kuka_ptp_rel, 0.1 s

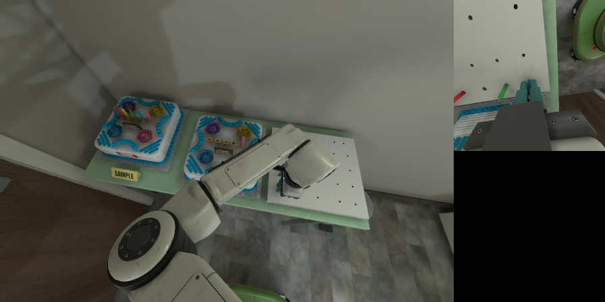R joints -74 63 108 113 -58 -86 45, 662 46 32, 0 0 -100, -100 1 0, 8. Torso joints 505. Base. Head 10 64. Camera 503 206 579, 43 8 -90, 17 -99 0

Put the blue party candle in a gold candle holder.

PTP_REL {A1 0.02, A2 0.12, A3 -0.17, A4 0.17, A5 -0.17, A6 -0.17, A7 -0.08}
